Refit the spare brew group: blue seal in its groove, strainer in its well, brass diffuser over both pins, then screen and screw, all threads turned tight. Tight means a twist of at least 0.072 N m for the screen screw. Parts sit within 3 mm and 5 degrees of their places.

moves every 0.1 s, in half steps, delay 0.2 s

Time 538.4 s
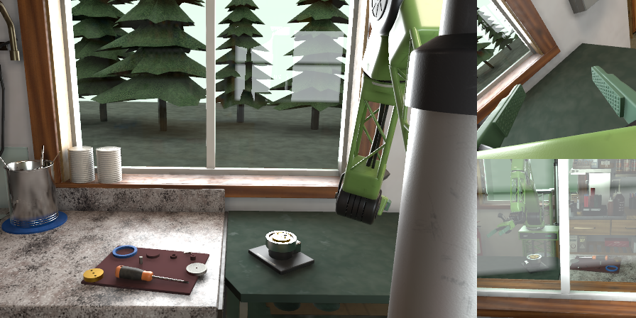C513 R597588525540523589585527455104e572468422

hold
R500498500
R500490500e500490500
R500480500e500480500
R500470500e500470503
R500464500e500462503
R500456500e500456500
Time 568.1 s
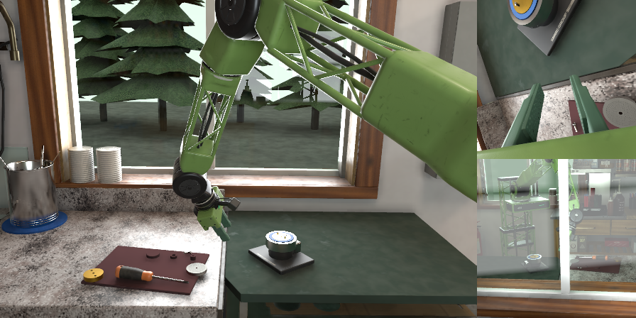C513 R494618519539583540488547413041e508470441

R433506480502554528503
R431508479500554527500
R431508479498554526503
R431508479496554526500
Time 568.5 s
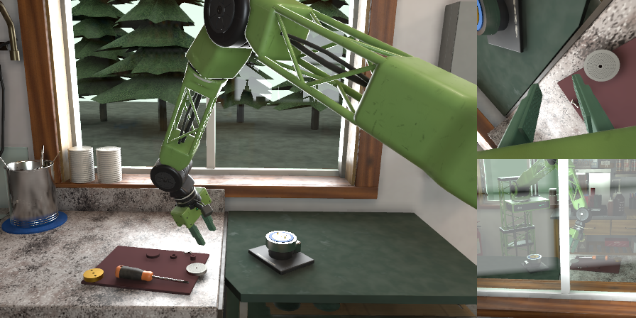C513 R480619515535590526446542427047e503474440

R430506481493554527503
R430506481491554526500
R428506480488552526504
R427506478487552525500
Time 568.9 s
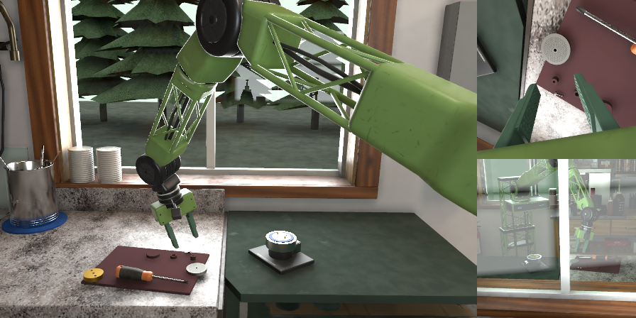C513 R465621510525596511415527455053e500478440

R428504480487554525503
R427504481484554525500
R425504480479552525503
R425504480478550523500
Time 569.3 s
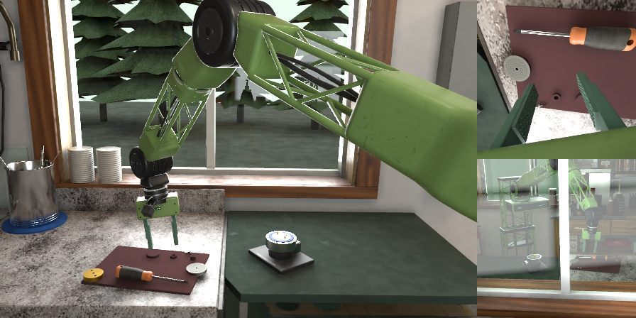C513 R449622505509600496401508491060e499483441

R425504480476550522503
R425500480473550523500
R424502482473550523503
R424502482472550522500
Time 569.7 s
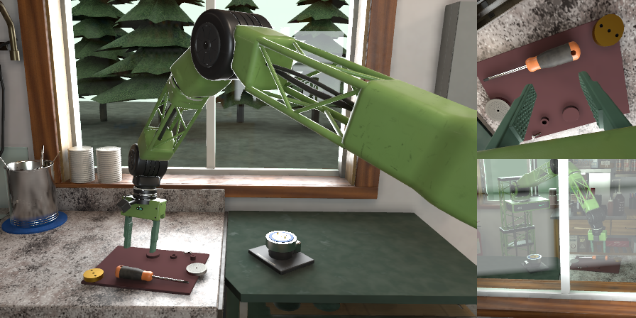C513 R433622500488597481404494529066e498489443

R424498482467548521503
R424498482465546521500
R427502484466544520500
R441506486471536516500
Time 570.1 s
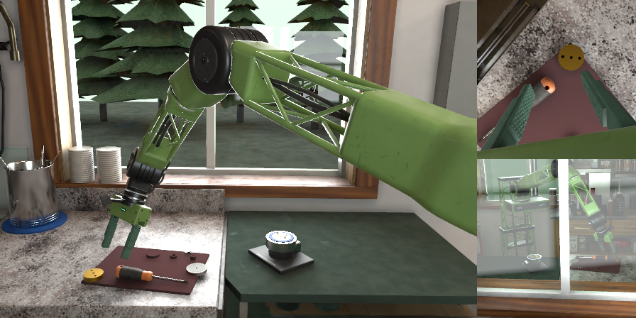C513 R416622496465589470423491563072e496496444

R457516491479526512500
R476524495487514508500
R492526497495506504503
R500522500
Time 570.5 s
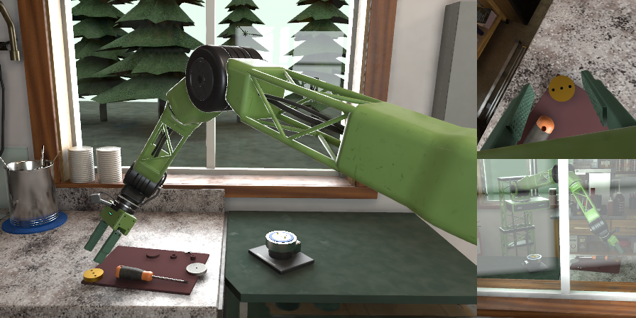C513 R403624493447577464443499582072e494504446

R500512500
R500506500
hold
hold
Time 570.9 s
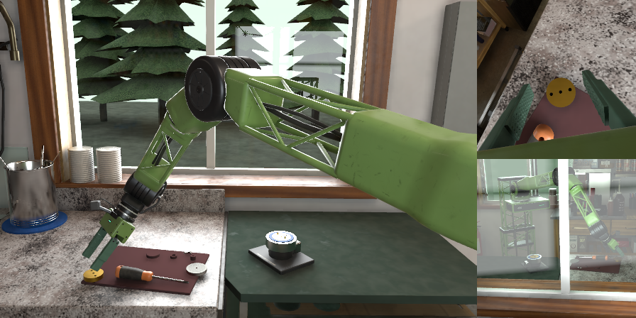C513 R402628493445575464445500583075e494508446

hold
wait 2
R500512500500500500493
R500522500500498500487
R498532499
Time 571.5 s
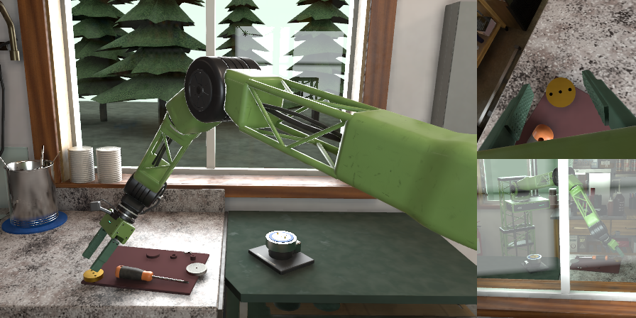C513 R402628493445575464445500583075e494508446

R498532499500500500496
R500530497
R500522500500500500492
R500514500
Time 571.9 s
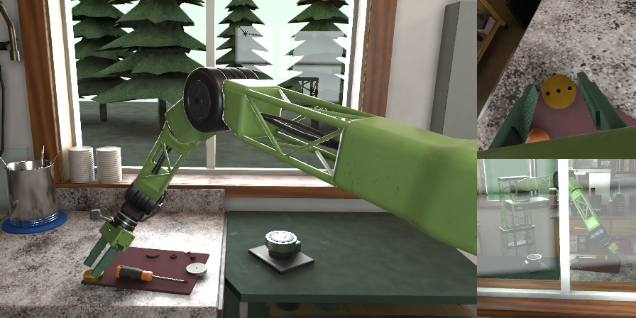C513 R402635493445575463444500583060e493513447

hold
R498502499
R498500499500500500488
hold
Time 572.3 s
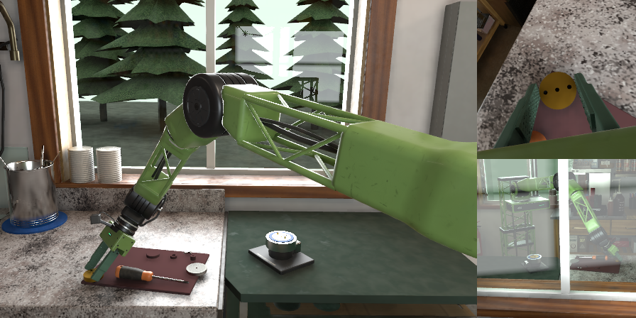C513 R402637493445575463444500583052e493516447

hold
hold
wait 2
R500490500
R503476500
